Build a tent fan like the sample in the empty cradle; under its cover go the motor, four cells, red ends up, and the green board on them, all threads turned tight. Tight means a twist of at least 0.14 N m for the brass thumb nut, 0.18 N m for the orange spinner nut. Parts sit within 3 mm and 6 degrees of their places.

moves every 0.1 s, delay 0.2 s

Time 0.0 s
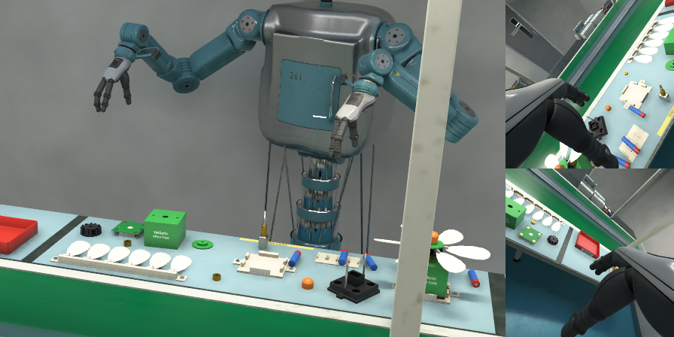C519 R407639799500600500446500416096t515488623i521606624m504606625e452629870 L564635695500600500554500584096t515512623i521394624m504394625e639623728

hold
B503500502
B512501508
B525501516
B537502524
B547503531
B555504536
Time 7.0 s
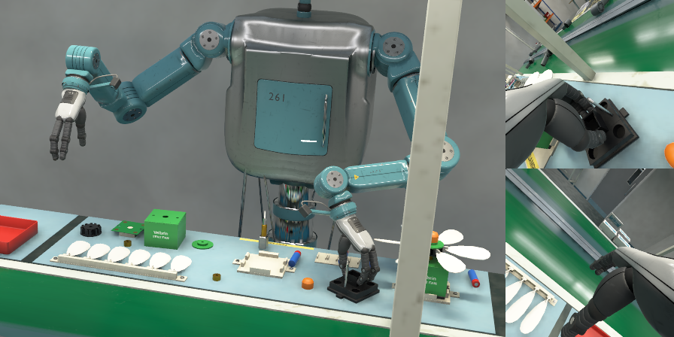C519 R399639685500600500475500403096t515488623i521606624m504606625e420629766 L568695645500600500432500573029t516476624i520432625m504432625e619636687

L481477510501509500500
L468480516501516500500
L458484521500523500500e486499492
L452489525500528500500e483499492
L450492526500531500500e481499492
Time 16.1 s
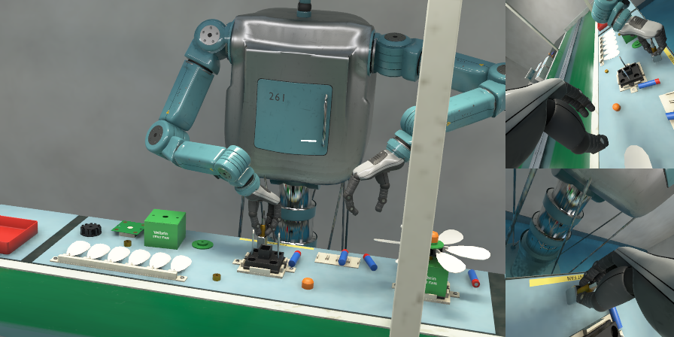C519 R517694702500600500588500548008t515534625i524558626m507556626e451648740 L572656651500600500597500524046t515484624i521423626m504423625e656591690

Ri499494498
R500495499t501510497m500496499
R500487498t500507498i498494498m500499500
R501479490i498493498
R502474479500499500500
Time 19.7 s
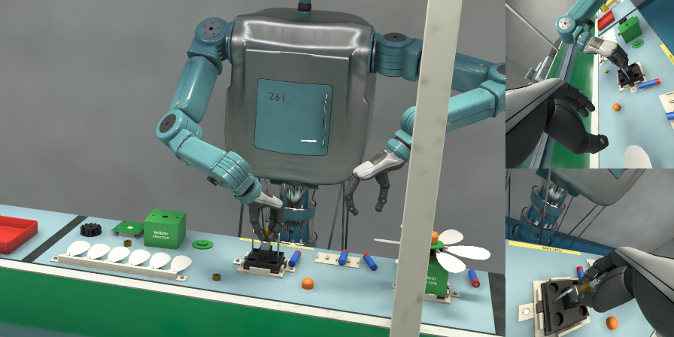C519 R518685673504600507585493552006t515537623i525562626m506554624e461635714 L572656651500600500597500524046t515484624i521423626m504423625e656591690

Rt500484501i499505500m500513501
Rt500495501m500504501
Rt500501500i500499500m500499500
Rt500504500
R500496500
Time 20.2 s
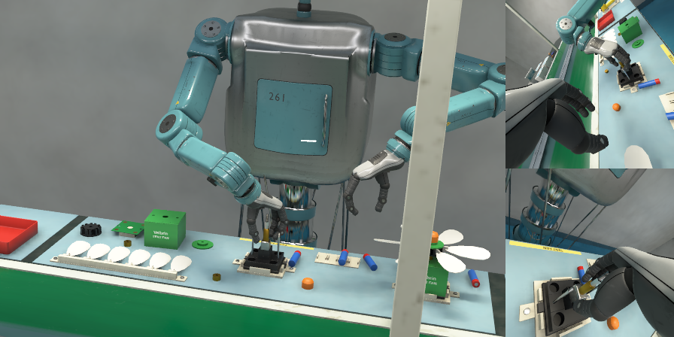C519 R517685673504600507585493552032t515523624i524569626m506570625e461635714 L572656651500600500597500524046t515484624i521423626m504423625e656591690

R500489500m500499500
R500480499
R499471498
R499466498e491488492
R499465499e488483489
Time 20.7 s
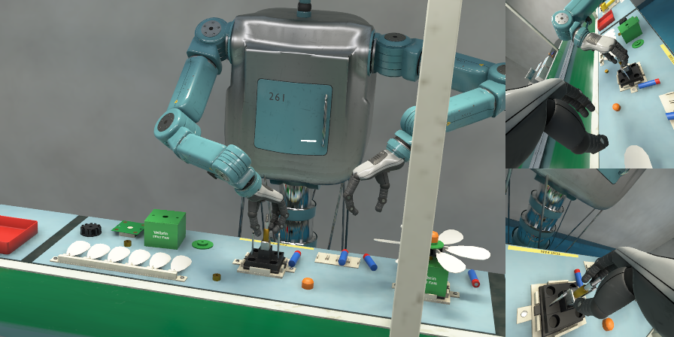C519 R517676673504600507585493552028t515525624i524568625m506568625e459633713 L572656651500600500597500524046t515484624i521423626m504423625e656591690

R499470499e491484491
R500477499e496490494
R500486499 L500500500
R500494500
hold
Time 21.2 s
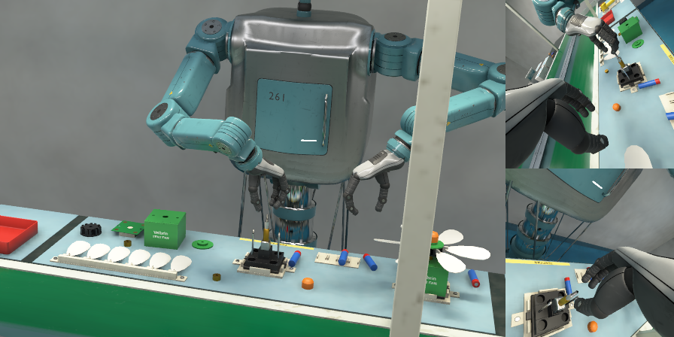C519 R517664673504600507585493552028t515525624i524568625m506568625e455627709 L572656651500600500597500524046t515484624i521423626m504423625e656591690

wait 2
Rt500499501i500502501m500499500
Rt500491502i499511502m499492496
Rt500478502i497524502m499479478
Rt500470499i493530498m499477462
Rt500472497i493525496m499487460
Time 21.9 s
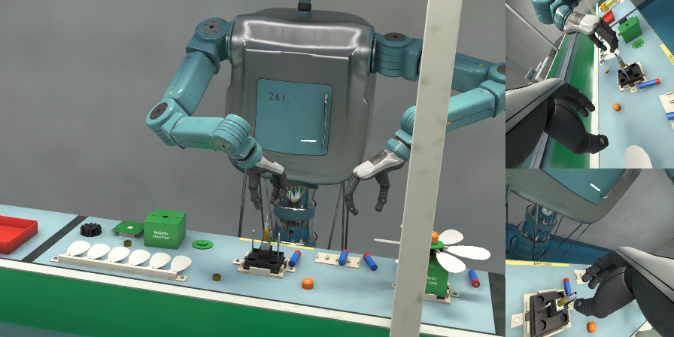C519 R517663673504600507585493552034t515520626i523575627m506563622e455627709 L572656651500600500597500524046t515484624i521423626m504423625e656591690

Rm500496476
Rm501498490
Rt500497499m501499494
hold
hold
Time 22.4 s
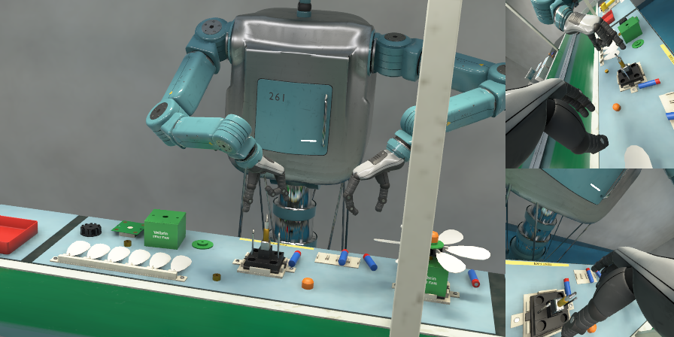C519 R517663673504600507585493552070t515489623i516605624m505543578e455627709 L572656651500600500597500524046t515484624i521423626m504423625e656591690

hold
R507498505500502500500t500510502i499489502
R515497512500506500500t500516502i499483502
R525499520499514500500t500515501i500484501
R531504525498521501500t500511500i500489500
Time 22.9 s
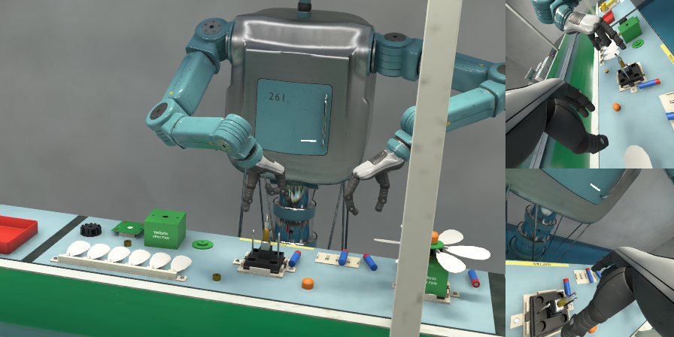C519 R519663674504600507586493550063t515493624i515599625m506543574e455628710 L572656651500600500597500524046t515484624i521423626m504423625e656591690

R532514526498527502500t500509500i500490500
R528524523498530502500t500512500i500489500
R522533519498531501500t500511500i500489500
R517539514498531501500t500509500i500490500
R511544509498528502500t500508500i500494500
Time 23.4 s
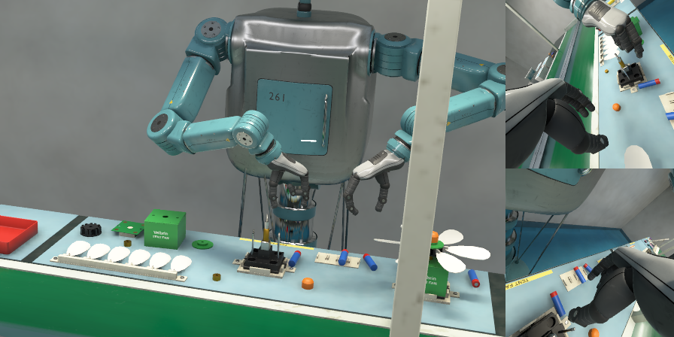C519 R534670685503600502600497509033t515513625i515578626m506543574e455640723 L572656651500600500597500524046t515484624i521423626m504423625e656591690

R506544505499523502500t500500499i500496499
R502536502499514501500t501506498i501491498m500500498
R501526501t500503500i500499500m500501500
R500513500t500503500i500498500
R500504499t500507499i500494499m500500498
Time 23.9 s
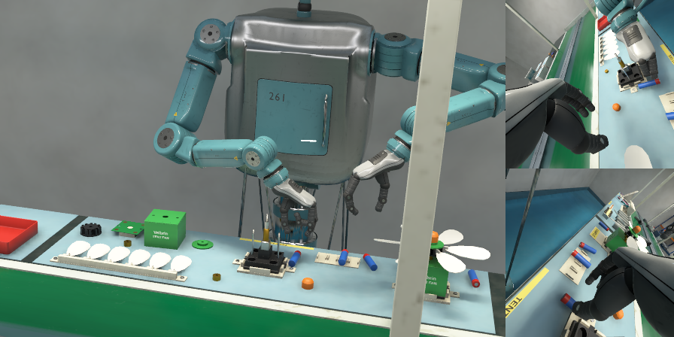C519 R539690688501600500596499471018t515521624i516567625m506543573e458649736 L572656651500600500597500524046t515484624i521423626m504423625e656591690

R499501499500500501500t499500500i500501500m500500501
Rt499500501i499504501m500500501
R500500500t500498501i499505501
R500503500
R500509500
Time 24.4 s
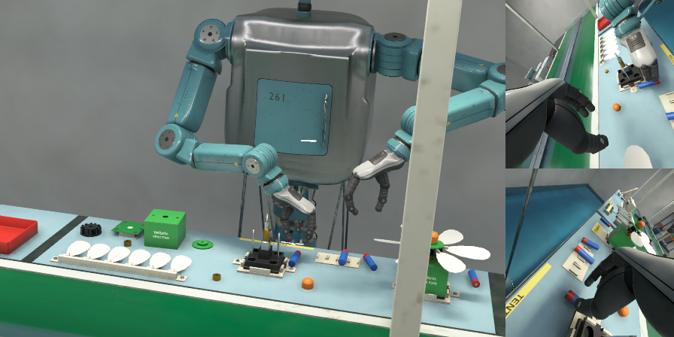C519 R539692688500600500596500471017t515524624i515569625m506544574e458649736 L572656651500600500597500524046t515484624i521423626m504423625e656591690

R499515501
R500519501
R499519500
R500516500
R500511500
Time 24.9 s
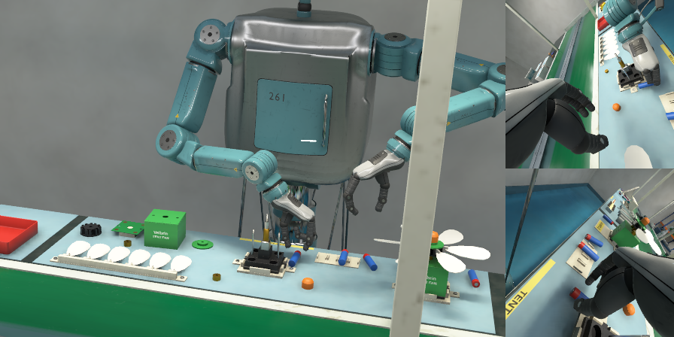C519 R538699688500600500596500471017t515524624i515569625m506544574e459650737 L572656651500600500597500524046t515484624i521423626m504423625e656591690

hold
R500501500
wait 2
Rt500506500i500495500
hold
Rt500506500i500494500
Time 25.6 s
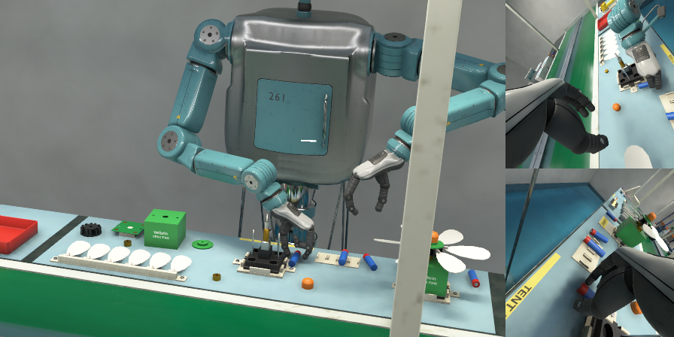C519 R538703688500600500596500471017t515524624i515569625m506544574e459650738 L572656651500600500597500524046t515484624i521423626m504423625e656591690

Rt500505500i501494500
Rt500504500i501494500
Rt500504500i501494500
Rt500501499i500497499
Ri500498499m500500499
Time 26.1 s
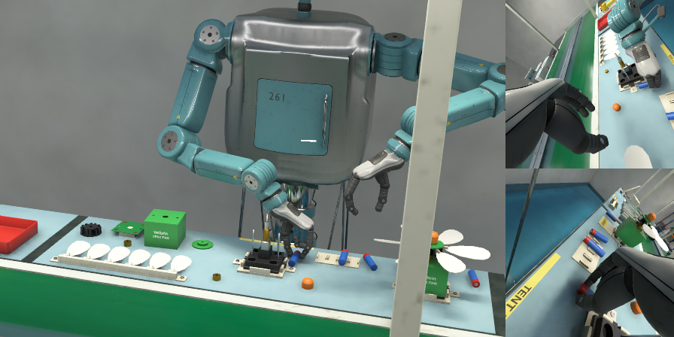C519 R538703688500600500596500471006t515532625i516562626m506544574e459650738 L572656651500600500597500524046t515484624i521423626m504423625e656591690

Rm500500498
R500499500
R500496499501501500500
R500493498
R500489496
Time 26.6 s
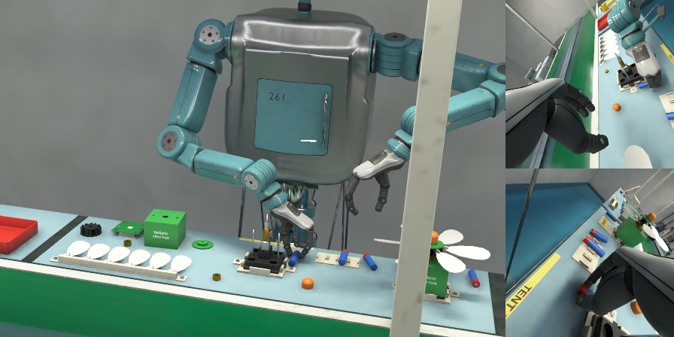C519 R538703688500600500596500471007t515531624i516561626m506544573e459650738 L572656651500600500597500524046t515484624i521423626m504423625e656591690

R499486494
R498485490
R497486488
R496488486
R496490484
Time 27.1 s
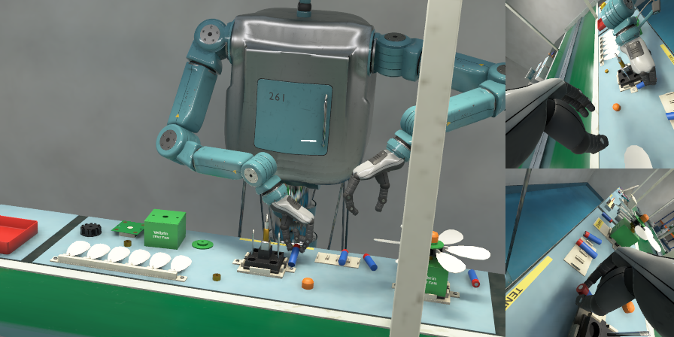C519 R537696685500600500595500470007t515531624i516561626m506544573e459648734 L572656651500600500597500524046t515484624i521423626m504423625e656591690

R495493483
R495495483
R496498484
R496500486
R497501490
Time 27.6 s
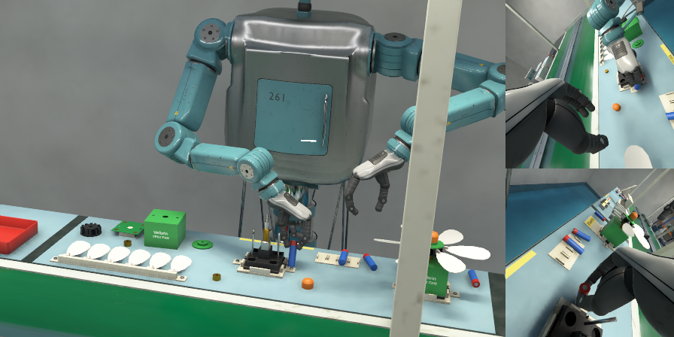C519 R535692677500600501595500470006t515531624i516561626m506544573e459645729 L572656651500600500597500524046t515484624i521423626m504423625e656591690

R499501495
hold
R500500500m500500499
hold
Rt499503500i500496500m500500502
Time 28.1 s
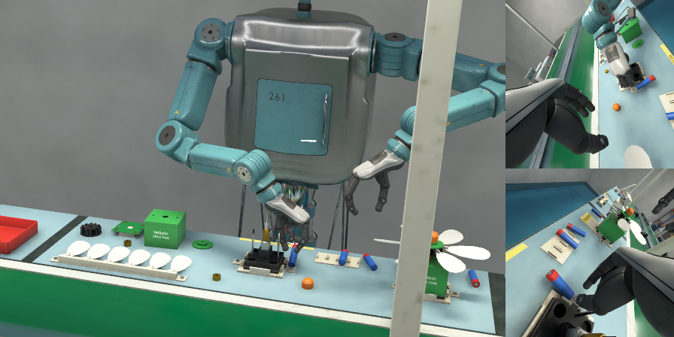C519 R534692673500600501595500470005t515532624i516560625m506544572e459645727 L572656651500600500597500524046t515484624i521423626m504423625e656591690

hold
Rt500503501i501495500
Rt500503501i500495500
Rt500504500i500495500
Rt500505500i500496500
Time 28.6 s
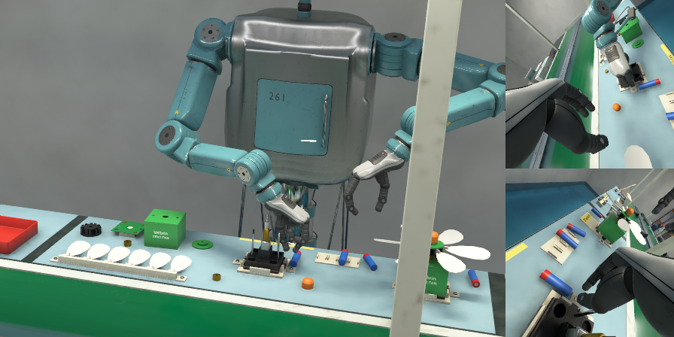C519 R534692673500600500595500470000t515535624i516555626m506544574e459645728 L572656651500600500597500524046t515484624i521423626m504423625e656591690

R499501498t500505500
R498502498t500505500
R499501498t500502499i500497499
Rt500502499m500500499
Rm500500498
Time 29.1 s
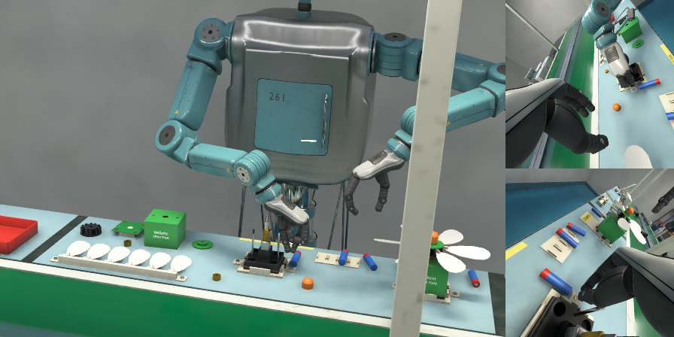C519 R533693673500600500595500470000t515540625i516552626m506544574e459645727 L572656651500600500597500524046t515484624i521423626m504423625e656591690

hold
hold
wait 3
R500493501t500501499
R501486504t500496500i499504501
R503483509500499500500t500489500i498514501m500500501
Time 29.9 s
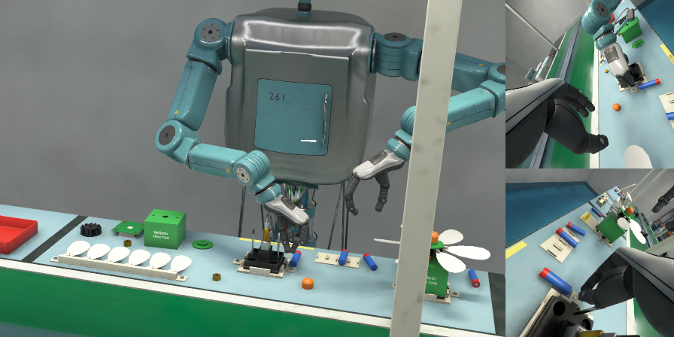C519 R533692673500600501595500470000t515539625i517551626m506544572e459645727 L572656651500600500597500524046t515484624i521423626m504423625e656591690

R505486516t501486500i499517500m500500502
R507491524500498500500t500488500i499515499
R509498530500497500500t500493500i500508499
R508505527
R506512520500498500500
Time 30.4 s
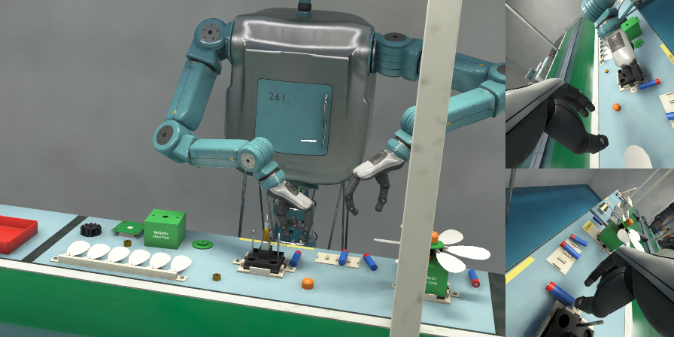C519 R537686682500600500596500473016t515525624i515569626m506544574e457646730 L572656651500600500597500524046t515484624i521423626m504423625e656591690

R503515511
R502515505
R500510501
hold
R500500500
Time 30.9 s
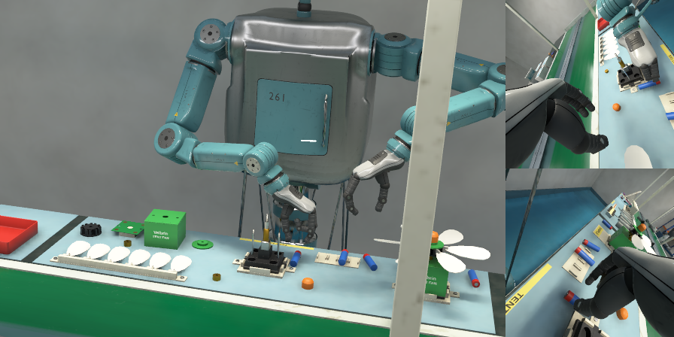C519 R539692688500600500597500474018t515524625i515570625m506544574e458648734 L572656651500600500597500524046t515484624i521423626m504423625e656591690

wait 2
R500506500
R500513500500499500500
R500518500
R500519500
R500518500
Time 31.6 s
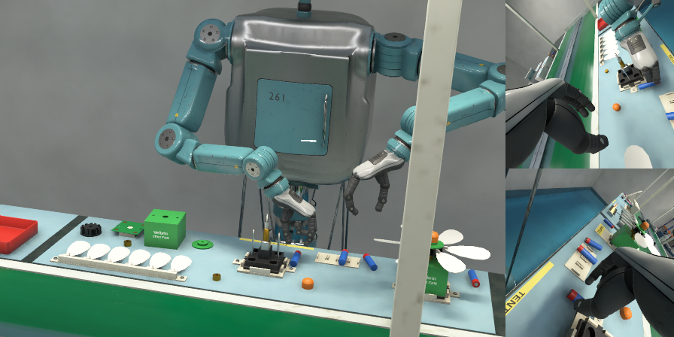C519 R539696688500600500597500475018t515524625i515570625m506544574e458649735 L572656651500600500597500524046t515484624i521423626m504423625e656591690

R500514500
R500508500
hold
hold
hold
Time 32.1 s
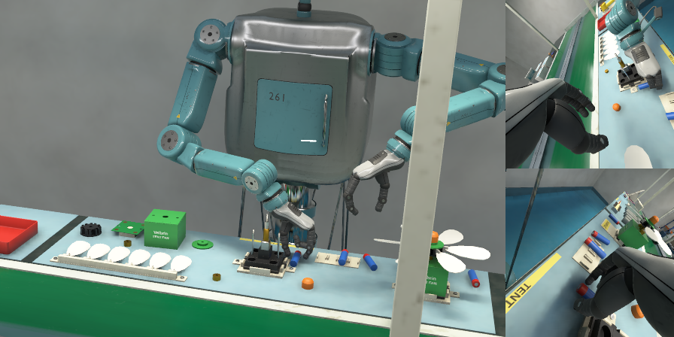C519 R539703688500600500597500475018t515524625i515570625m506544574e459649736 L572656651500600500597500524046t515484624i521423626m504423625e656591690

Rt500506500i500495500
hold
Rt500506500i500495500
Rt500505500i500495500
Rt500504500i500495500
Rt500505500i500495500
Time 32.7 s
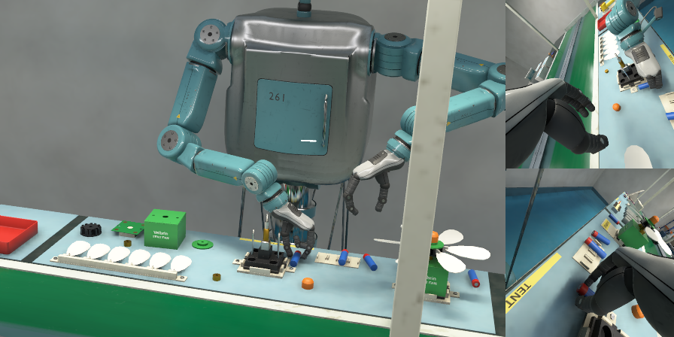C519 R539703688500600500597500475008t515530625i516564626m506544574e459649736 L572656651500600500597500524046t515484624i521423626m504423625e656591690

Rt500501500i500498500
Rt500501499i500498499m500500499
hold
R500499500t500502499m500500498
R502498502
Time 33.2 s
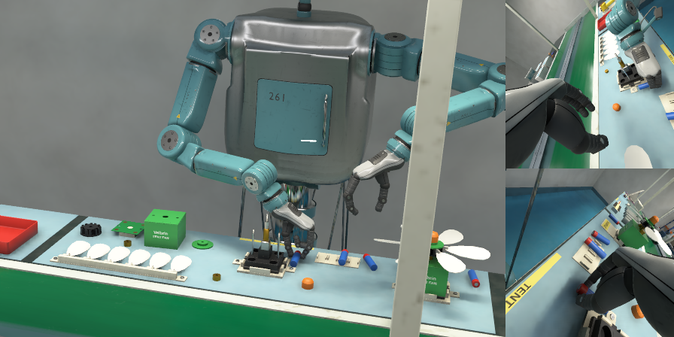C519 R539703688500600500597500475006t515531624i515562626m506544574e459649736 L572656651500600500597500524046t515484624i521423626m504423625e656591690

R504498504
R507499508
R510499510
R510499511
R508500509
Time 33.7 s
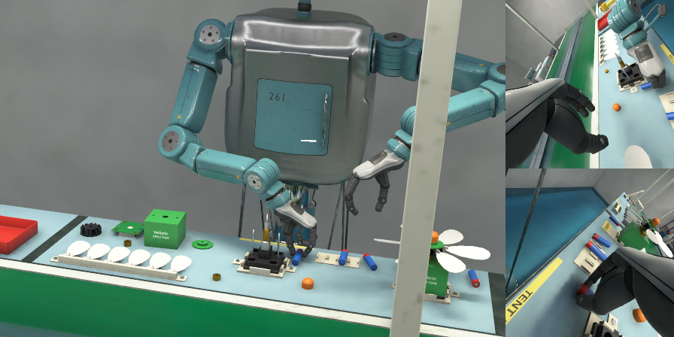C519 R541702690500600500597500475006t515531624i515562625m506544572e461650737 L572656651500600500597500524046t515484624i521423626m504423625e656591690

R505498506
R502495501
R500491496
R499487493
R498485491
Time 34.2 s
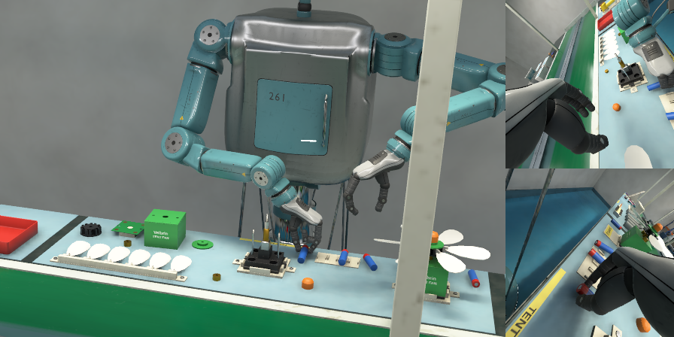C519 R544700692500600500597500475006t515531624i515562625m506544572e462651737 L572656651500600500597500524046t515484624i521423626m504423625e656591690

R497486488
R497488486
R497490484
R497492483
R496496483
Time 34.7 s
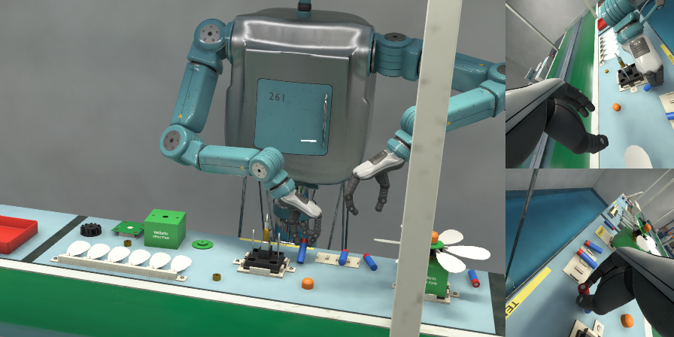C519 R542693686500600500597500475006t515531624i515562625m506544572e461648732 L572656651500600500597500524046t515484624i521423626m504423625e656591690

R496499484
R497500485
R498500489
hold
hold
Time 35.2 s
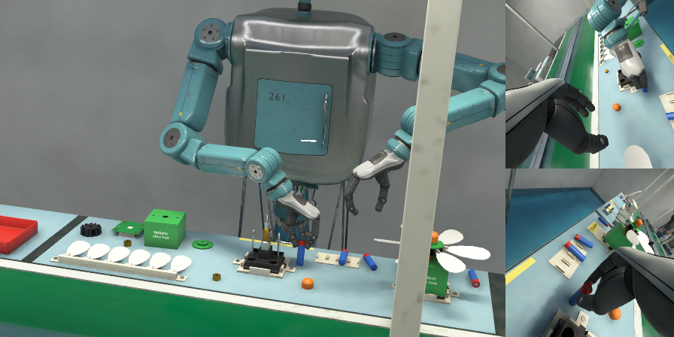C519 R540692678500600500597500475006t515531624i515562625m506544572e462646728 L572656651500600500597500524046t515484624i521423626m504423625e656591690

hold
Rt501506499i501495499
R500499500t501511497i502491497m500500497
R498493500t501515495i502486495
R496484500500501499500m500500497
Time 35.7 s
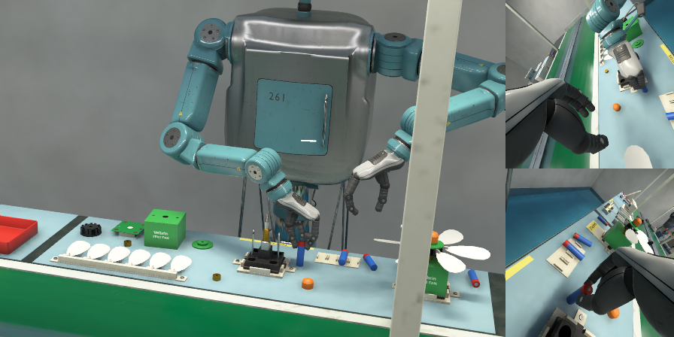C519 R540692678500600500597500475005t515533624i516561625m506544572e462646728 L572656651500600500597500524046t515484624i521423626m504423625e656591690

R488476500502501499500m500500497
R480473499503501499500m500500497
R475476499503501499500m500500497
R475483500504501499500
R479494500m500500497
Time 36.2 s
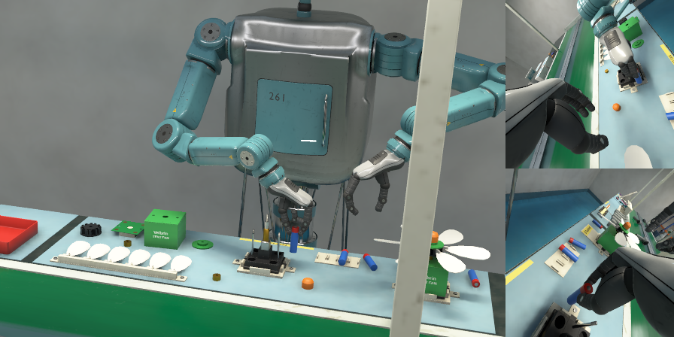C519 R533681678502600503596499474004t515533624i516561625m507544567e455643727 L572656651500600500597500524046t515484624i521423626m504423625e656591690

R484504499
R491512500501500500500
R497515500m500501498
R500510501
R501504500
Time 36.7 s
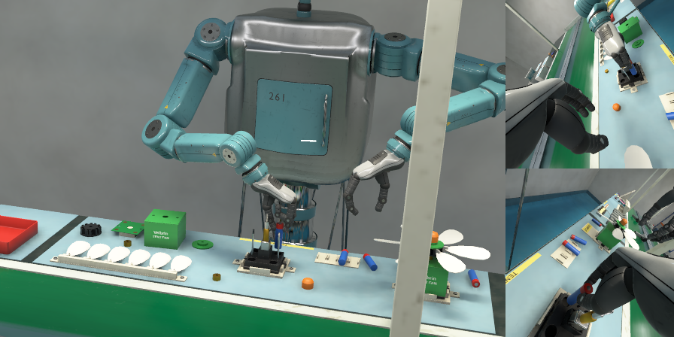C519 R526683679503600506596499473004t515533624i516561625m507545564e450643730 L572656651500600500597500524046t515484624i521423626m504423625e656591690

hold
hold
hold
R499501500501500499500
R499502500502500497500
R499506500502500498500
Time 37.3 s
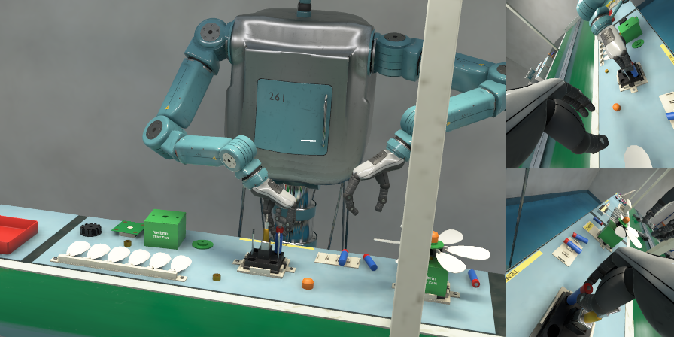C519 R526684679503600507596499473005t515533624i516561625m507545563e451643730 L572656651500600500597500524046t515484624i521423626m504423625e656591690

R500508500
R500510500
R500510500
hold
R500502500
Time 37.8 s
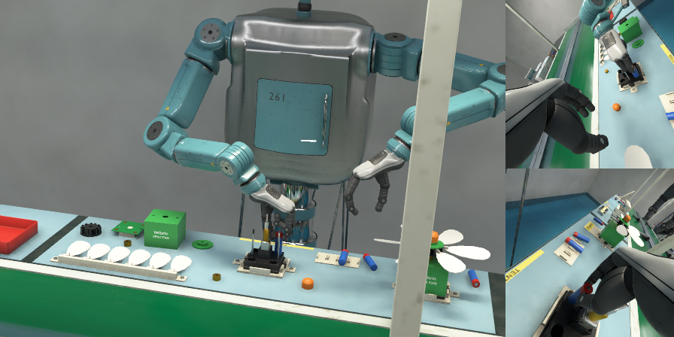C519 R526689679505600508596498473005t515533624i516561625m507545563e451644731 L572656651500600500597500524046t515484624i521423626m504423625e656591690

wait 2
Rt501510497i501490497
Rt500503499i500497499
Rt500499500i500501500
Rt500499500i500501500
Rt500498500i500502500
Rt500498500i500502500
Rt500495500i500505500m500500502
Rm500497504
Rm500499504
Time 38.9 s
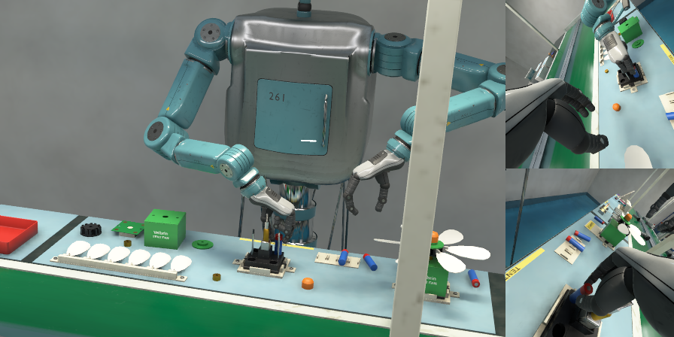C519 R526689679505600508596498473009t515530624i515564625m507545563e451644731 L572656651500600500597500524046t515484624i521423626m504423625e656591690

Rm500498508
Rm500500506
Rt501499500m500500503
R500499500m500500502
R500492500m500500502
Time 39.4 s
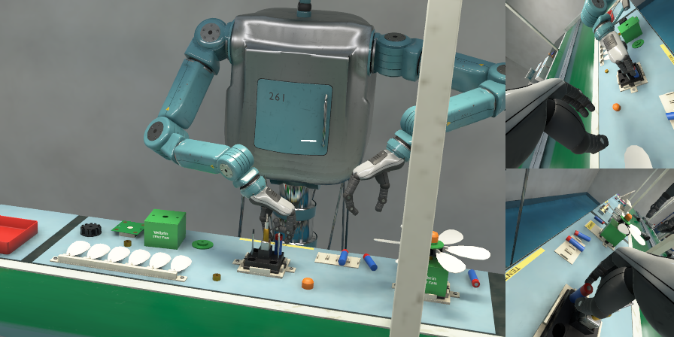C519 R526689679505600508596498473014t515526624i515568625m507543571e451644731 L572656651500600500597500524046t515484624i521423626m504423625e656591690

R500484499
R502480500m499501502
R507481501
R516486505
R526492509
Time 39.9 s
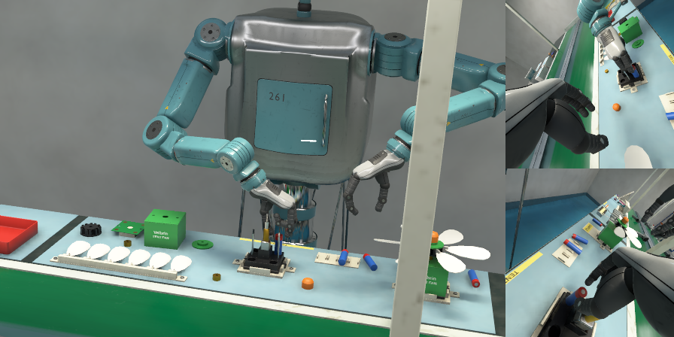C519 R526683679505600508596498473015t515526624i515568625m506543574e451642729 L572656651500600500597500524046t515484624i521423626m504423625e656591690

R536498513499500500500
R544502516498499501500
R548505518496499502500
R548508518494498503500
R547510518495498502500
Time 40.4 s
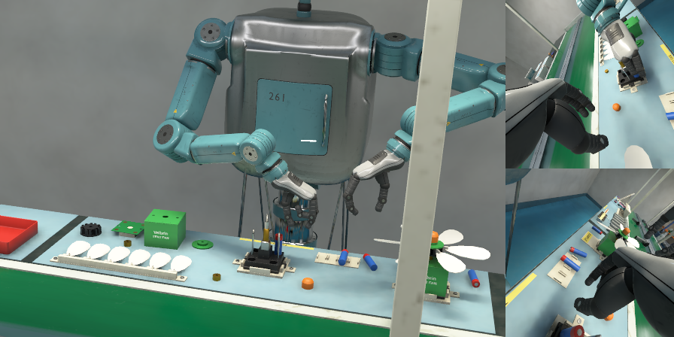C519 R544680684503600506596498474015t515526624i516568625m506544574e463645726 L572656651500600500597500524046t515484624i521423626m504423625e656591690

R545512517497499501500
R537514514498500501500
R528515510e518498496
R516516506e506494490
R507515502e499493490
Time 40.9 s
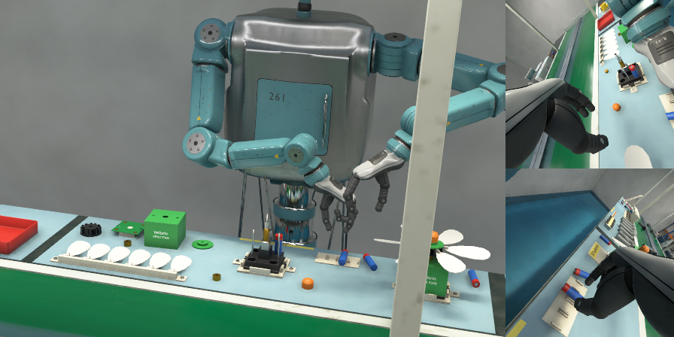C519 R566687691499600500597501475015t515526624i516568625m506544574e480647726 L572656651500600500597500524046t515484624i521423626m504423625e656591690

R502509501e497496495
R500503500
hold
hold
R499507500t500498500i500502500e497498497
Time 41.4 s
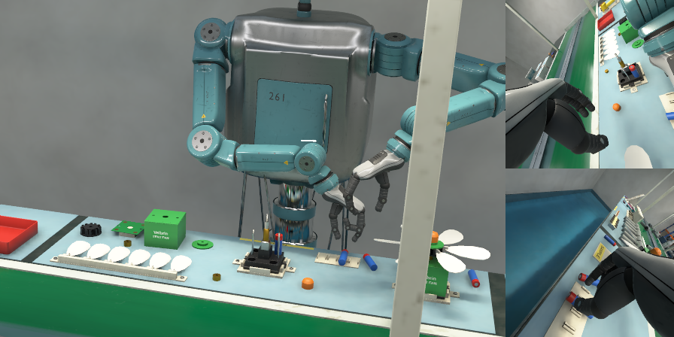C519 R569691692500600500597500475015t515526624i516568625m506544574e479645723 L572656651500600500597500524046t515484624i521423626m504423625e656591690

R499513500e496496494
R499518500e498497496
R500520500501500499500e499498497
R500519500e500498497
R500514499e500498497
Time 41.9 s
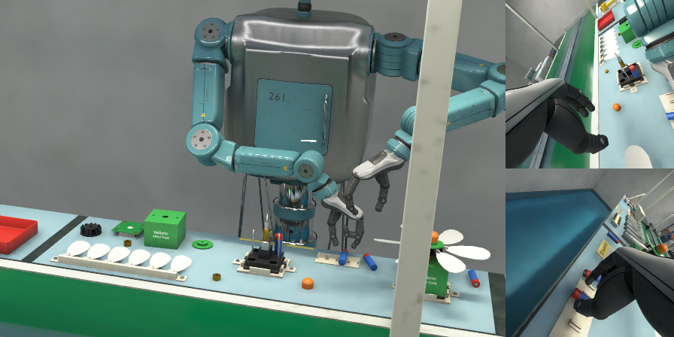C519 R569698692500600500597500475018t515524624i516570625m506544574e478644721 L572656651500600500597500524046t515484624i521423626m504423625e656591690

R500508500e500499498
hold
hold
Ri499500500
hold
Rt500504500i500496500
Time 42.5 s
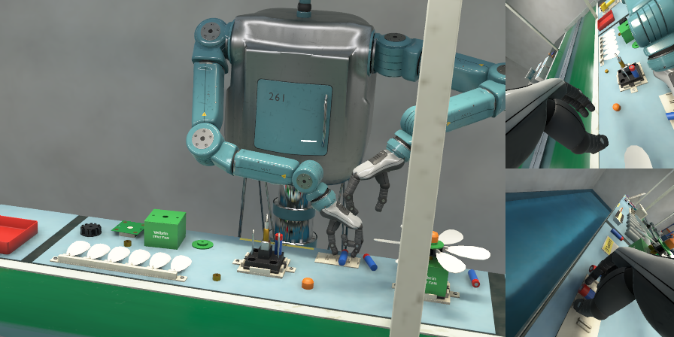C519 R569702692501600501597500475018t515524624i515570625m506544574e478644720 L572656651500600500597500524046t515484624i521423626m504423625e656591690

Ri500495500
hold
Rt500503500i500495500
Rt500503500i500495500
Ri500495500
Rt499503501i500494500
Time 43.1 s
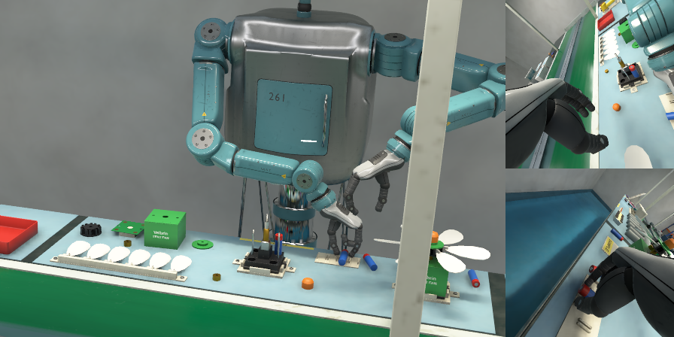C519 R569702692501600501597499475010t516529624i515565626m506544574e478644720 L572656651500600500597500524046t515484624i521423626m504423625e656591690

Rt500503501i501494500
Rt500504500i501493500
Rt500501499i500497499
R499501500m500500499
R499500500m500500498
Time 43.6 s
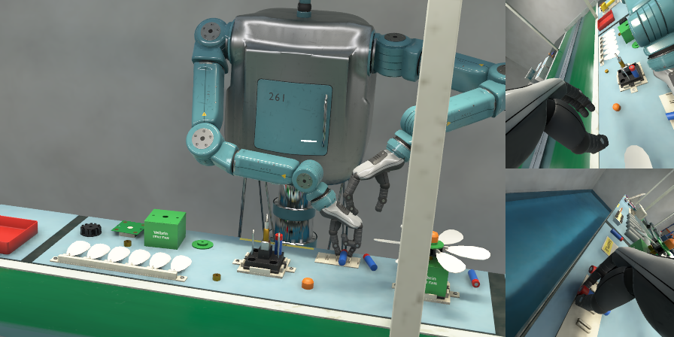C519 R569702692501600500597499475006t515531625i515560627m506544574e478644720 L572656651500600500597500524046t515484624i521423626m504423625e656591690

R500497499
R500492497
R500488495
R499486493
R498485490t501502500
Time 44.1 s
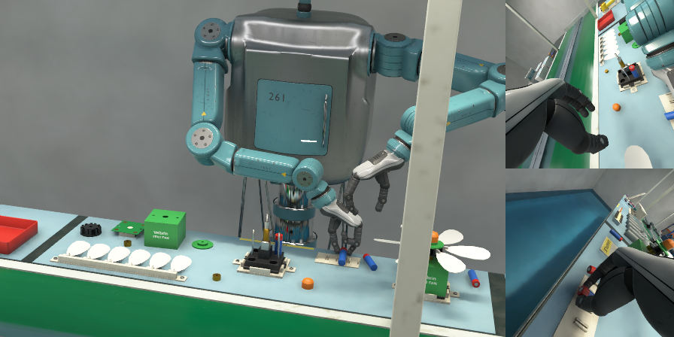C519 R569699691500600501597500475007t515530624i515560626m506544573e478643719 L572656651500600500597500524046t515484624i521423626m504423625e656591690

R497485487
R497487484e498489488
R496490482e498485484
R496493481e498485484
R496496481e500489489
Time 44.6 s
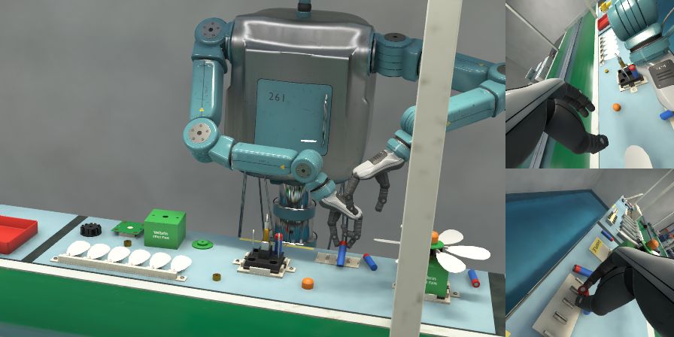C519 R567692684500600501597500475007t516530625i516560626m506544573e476638714 L572656651500600500597500524046t515484624i521423626m504423625e656591690

R497499482e502493493
R497501484e502495496
R497501489e501497497
hold
R500500499
